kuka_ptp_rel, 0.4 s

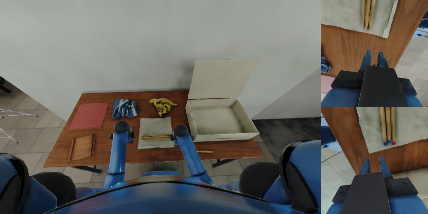R joints -19 -11 119 -1 -104 -70, 362 -124 82, 7 0 -100, 100 -3 7, 30. L joints -3 -9 120 0 -108 -86, 383 198 99, 5 0 -100, -100 0 -5, 23. Torso joints 740. Base. Camera 104 -3 858, 60 -2 -80, -4 -100 0

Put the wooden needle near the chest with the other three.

R: PTP_REL {A1 12.62, A2 -7.68, A3 6.94, A4 0.80, A5 2.26, A6 -11.55}
R: GRIP(27.4)
L: PTP_REL {A1 0.03, A2 0.04, A3 -0.06, A4 0.01, A5 0.00, A6 -0.03}
